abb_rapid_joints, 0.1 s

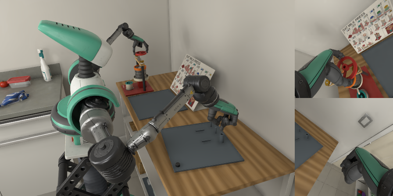R joints 75 90 -47 114 84 -77 24, 457 -398 324, -1 -1 -100, 100 -1 -1, 0, tips 21 44 80, 17 48 124, 6 44 74, -10 40 66, -23 39 60. L joints 94 78 -54 45 85 -83 -33, 448 705 324, 0 -1 -100, -100 -5 0, 79, tips 15 -1 124, 24 -95 125, 6 -95 125, -10 -43 56, -22 -42 51. Torso joints 267. Base. Camera 48 -1022 816, 21 87 -44, 96 -28 -8
T_ROB_R: MoveAbsJ [75.0,90.3,-46.5,113.5,83.9,-77.5,24.0], vmax, fine, tool0;
T_ROB_R: g_MoveTo 0.0;
T_ROB_R: Set_thumb [20.7,44.0,80.2];
T_ROB_R: Set_index [17.2,48.0,124.3];
T_ROB_R: Set_middle [6.3,43.6,74.1];
T_ROB_R: Set_ring [-10.3,40.5,66.4];
T_ROB_R: Set_little [-22.6,39.0,60.2];
T_ROB_L: MoveAbsJ [94.2,78.2,-53.7,44.7,84.9,-83.0,-33.0], vmax, fine, tool0;
T_ROB_L: g_MoveTo 79.1;
T_ROB_L: Set_thumb [15.0,-1.3,124.2];
T_ROB_L: Set_index [23.8,-95.5,125.2];
T_ROB_L: Set_middle [6.2,-95.3,125.1];
T_ROB_L: Set_ring [-9.8,-43.3,55.7];
T_ROB_L: Set_little [-21.7,-41.5,51.0];
Set_torso [266.9];
Set_base [0.0,0.0,0.0];

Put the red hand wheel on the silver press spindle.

T_ROB_R: MoveAbsJ [75.0,90.5,-46.6,113.3,84.0,-77.2,23.8], vmax, fine, tool0;
T_ROB_R: Set_thumb [20.7,44.1,79.8];
T_ROB_R: Set_index [17.6,47.4,124.8];
T_ROB_R: Set_middle [6.2,43.5,74.4];
T_ROB_R: Set_ring [-10.3,40.2,66.5];
T_ROB_R: Set_little [-22.4,38.5,60.4];
T_ROB_L: MoveAbsJ [94.1,78.4,-53.8,45.3,85.0,-83.0,-32.6], vmax, fine, tool0;
T_ROB_L: g_MoveTo 64.1;
T_ROB_L: Set_thumb [15.1,-16.3,124.2];
T_ROB_L: Set_index [22.6,-85.5,126.2];
T_ROB_L: Set_middle [6.1,-89.2,125.1];
T_ROB_L: Set_ring [-9.9,-43.6,55.5];
T_ROB_L: Set_little [-21.3,-41.5,51.1];
Set_base [-2.8,39.4,-0.1];
